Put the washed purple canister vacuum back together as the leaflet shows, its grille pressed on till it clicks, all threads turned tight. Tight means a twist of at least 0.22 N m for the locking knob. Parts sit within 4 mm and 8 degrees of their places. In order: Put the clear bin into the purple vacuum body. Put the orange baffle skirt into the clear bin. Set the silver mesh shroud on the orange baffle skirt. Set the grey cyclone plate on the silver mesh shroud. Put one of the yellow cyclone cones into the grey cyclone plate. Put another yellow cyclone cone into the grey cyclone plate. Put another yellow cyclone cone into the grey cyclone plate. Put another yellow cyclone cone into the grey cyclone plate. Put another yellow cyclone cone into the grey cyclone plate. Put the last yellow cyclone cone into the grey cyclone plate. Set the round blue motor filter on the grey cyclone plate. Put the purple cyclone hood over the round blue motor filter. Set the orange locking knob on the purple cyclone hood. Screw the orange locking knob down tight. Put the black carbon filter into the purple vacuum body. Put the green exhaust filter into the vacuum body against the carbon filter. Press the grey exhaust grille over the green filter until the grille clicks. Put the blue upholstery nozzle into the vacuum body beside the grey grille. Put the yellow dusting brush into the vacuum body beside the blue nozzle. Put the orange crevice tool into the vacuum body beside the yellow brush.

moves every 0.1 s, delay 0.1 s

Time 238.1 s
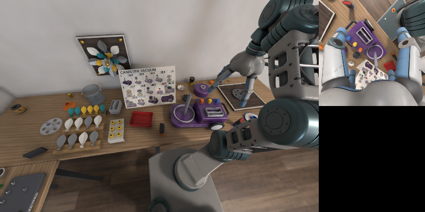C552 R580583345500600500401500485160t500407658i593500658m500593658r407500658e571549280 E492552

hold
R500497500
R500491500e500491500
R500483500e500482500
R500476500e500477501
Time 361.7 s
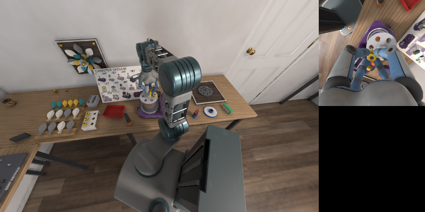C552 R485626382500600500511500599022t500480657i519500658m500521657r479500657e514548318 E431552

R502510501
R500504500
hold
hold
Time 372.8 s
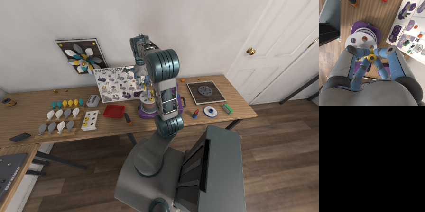C552 R473627402499600500536500593021t500481657i520500658m500521657r479500657e502551337 E431552

R500504500
hold
hold
hold
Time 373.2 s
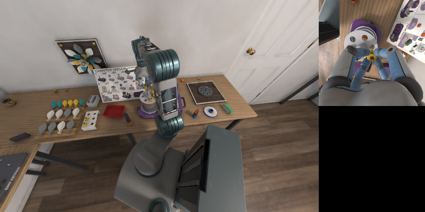C552 R473628402500600500535500594021t500481657i520500658m500521657r479500657e502552337 E431552

R499506500
R499512500
R500517500t500509496i484501492r515501493
R500518500
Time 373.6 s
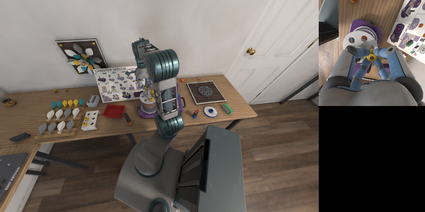C552 R473633402500600500535500594021t500481657i520500658m500521657r479500657e502552338 E431552

R500519500
R500519500
R500516500
R500511500e502504503
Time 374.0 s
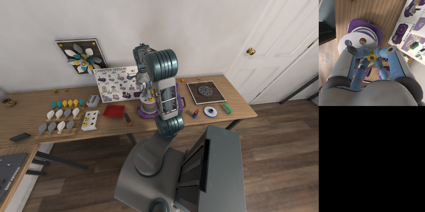C552 R473641402500600500535500593021t500481657i520500658m500521657r479500657e501553340 E431552

R500506500
hold
hold
hold
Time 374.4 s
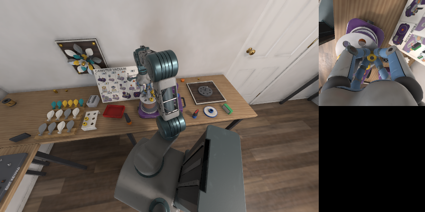C552 R473642402500600500536500593021t500481657i520500658m500521657r479500657e502554340 E431552

hold
Rt500505498i492500496m500492496r508500497
Rt500500501i501500500m500501500r501500500
Rt500498500i502500500m500502500r498500500
Rt500496500i504500500m500504500r496500500
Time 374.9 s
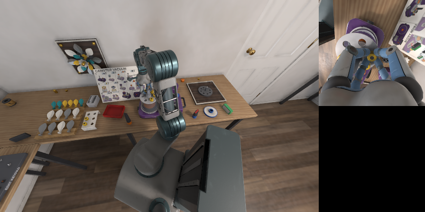C552 R473642402500600500535500593024t500479658i521500658m500523658r478500658e501554340 E431552

Rt500494499i505500500m500505500r495500500
Rm500504500r496500500
Rm500501500r498500500
hold
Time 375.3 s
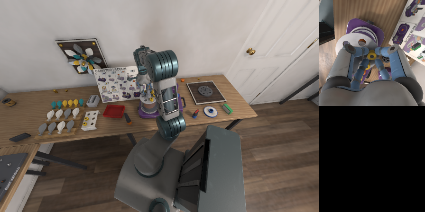C552 R473642402500600500535500593035t500473657i526500658m500527658r473500658e501554340 E431552

R500496500
R500489500t500501500i500500499
R499478499
R497465499
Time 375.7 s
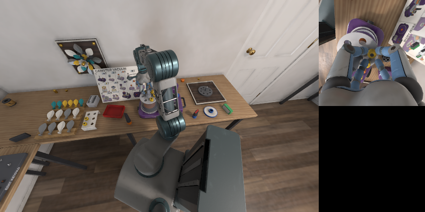C552 R473637402500600500536500593033t500474657i526500657m500526658r473500658e502553339 E431552

R492462497
R484467495
R472478491
R458490487499501500500
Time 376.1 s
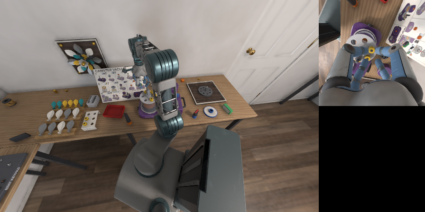C552 R466624400500600500535500593033t500474657i526500657m500526658r473500658e500551336 E431552

R448500483500502500500
R443509482500503500500
R442514481500504500500
R443518481500504500500e472506508
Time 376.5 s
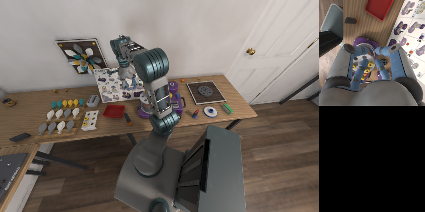C552 R443626393500600500539500592033t500474657i526500657m500526658r473500658e489551338 E431552

R444520481500504500500
R444521482500505501500
R444522482500505501500
R444522482500505501500
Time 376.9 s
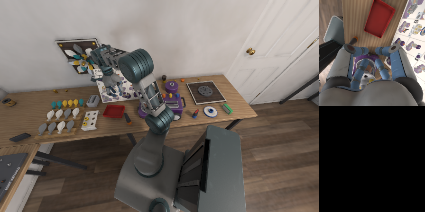C552 R420635385501600500546500589033t500474657i526500657m500526658r473500658e475555341 E431552

R445522482500505501500
R445523482500505501500
R445524482500504501500
R446524482500504500500e457520503
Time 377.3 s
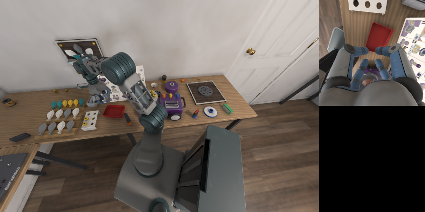C552 R396645377500600499552500585033t500474657i526500657m500526658r473500658e457560343 E431552

R446524482501504500500
R446524482501504501500
R445524482500504501500
R446524483
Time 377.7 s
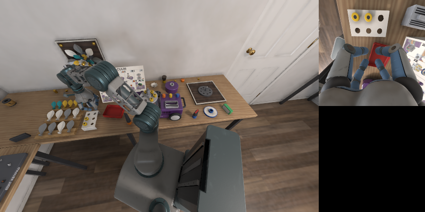C552 R373655369501600500557500582033t500474657i526500657m500526658r473500658e437570343 E431552

R451523485500501501500
R459519487501501501500
R472516491
R485515496
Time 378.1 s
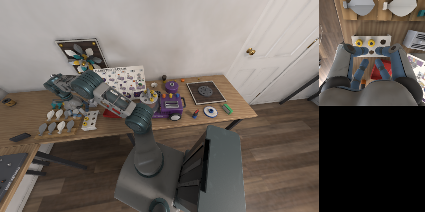C552 R356664363501600500559500581033t500474657i526500657m500526658r473500658e421578341 E431552

R495512499
R500506500
R501502500
hold
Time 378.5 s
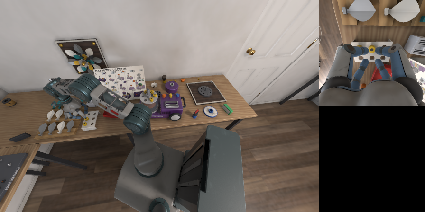C552 R355667363500600500559500581033t500474657i526500657m500526658r473500658e420580341 E431552

hold
R500507500t500497500i503500500m500503500r498500500
R500515500
R500523500e497512502
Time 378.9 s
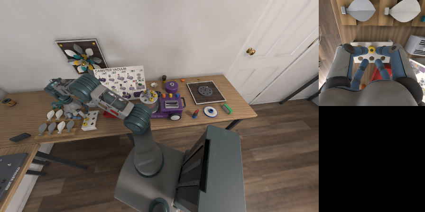C552 R355670363500600500559500581037t500472657i528500657m500528658r472500658e419581341 E431552

R500526500m500501500e497513502
R500522499e496513502
R500515499e497507501
R500507500
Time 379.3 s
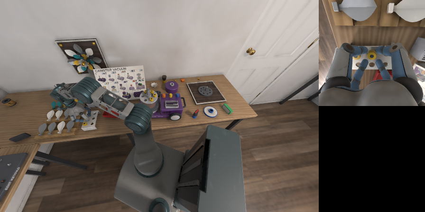C552 R355679363500600500559500581039t500471657i529500657m500529658r472500658e418586342 E431552

R500502500
R500500500
hold
Rt500505500i496500500m500495500r506500500
hold
Rt500505500i496500500m500495500r506500500
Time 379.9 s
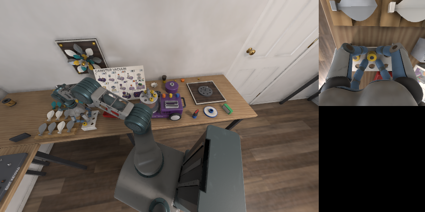C552 R355680363500600500559500581034t500474657i528500657m500527658r474500658e418586342 E431552

Rt500505500i496500500m500495500r506500500
Rt500505500i496500500m500495500r506500500
Rt500505500i496500500m500495500r506500499
Rt500500499i495500500m500499500r501500499
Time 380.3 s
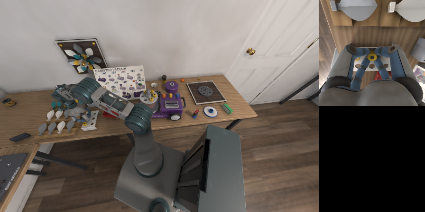C552 R355680363500600500559500581024t500479658i523500658m500522658r480500658e418586342 E431552

Rt500504498i495500498m500494497r507500497
Rt500508496i490500495m500488494r513500494
Rm500488494
R500499500
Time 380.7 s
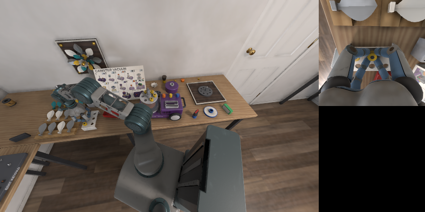C552 R355680363500600500559500581022t500480657i522500657m500521658r481500658e418586342 E431552

R500492500
R500483500
R500475500
R503472500
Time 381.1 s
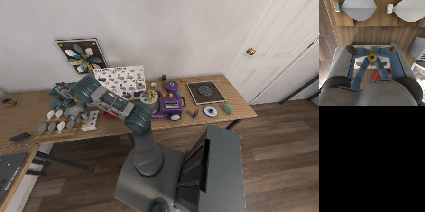C552 R355674363500600500559500581022t500480657i522500657m500521657r481500658e419583342 E431552

R513475502
R527479504
R543479507500502500500
R553477509500503500500i490500495m500488495e547474503
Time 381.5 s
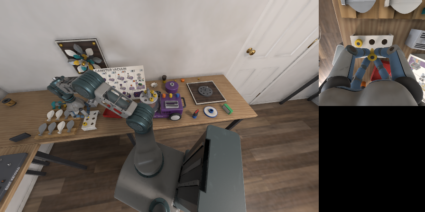C552 R365664364500600500559500580022t500480657i522500657m500521657r481500658e430574342 E431552

R559476510499506500500t500508496i488500494m500487494r514500493
R561476510499508499500t500509496i487500494m500485493r516500492
R561476509499510499500t500510496i486500494
R561476509500510499500
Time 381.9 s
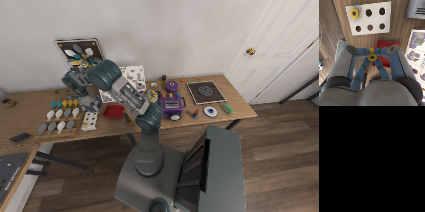C552 R390654369499600500568500574022t500480657i522500657m500521657r481500658e452562341 E431552

R561476510500511499500
R561476510499511499500
R561477510499511499500
R562478510499511499500
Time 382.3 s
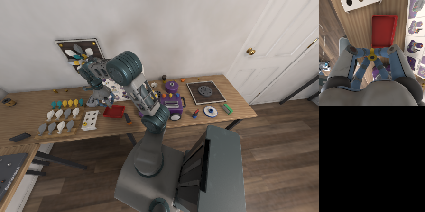C552 R416644373499600500578500562022t500480657i522500657m500521657r481500658e474554338 E431552

R562479510500512499500
R562479510500512499500
R562480510499511499500
R562480510499510499500
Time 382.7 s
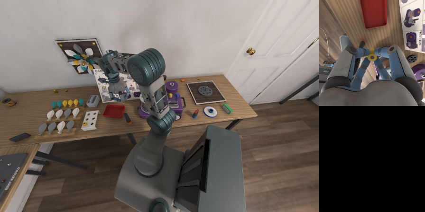C552 R442635377499600500587500548022t500480657i522500657m500521657r481500658e494549331 E431552

R561481510500508499500e537498482
R559482509500506499500
R552485508t500508496i488500494m500487493r514500493
R541490507t500507497i490500495m500488494r512500494
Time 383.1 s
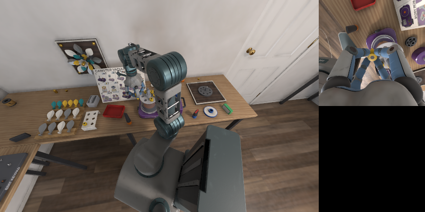C552 R466628381500600500592500540022t500480657i522500657m500521657r481500658e507548323 E431552

R525498505500501500500t500508496i488500494m500487493r514500493
R513505502t500506497i491500495m500489495r511500494
R504506501i491500496
Rr511500495
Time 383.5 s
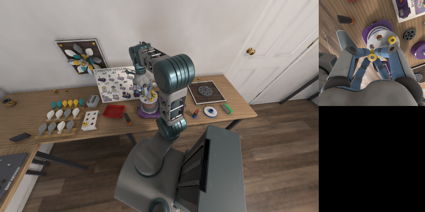C552 R474628382499600500592501539022t500480657i522500657m500521657r481500657e510548321 E431552

R499501500500500499500
hold
hold
R500500500
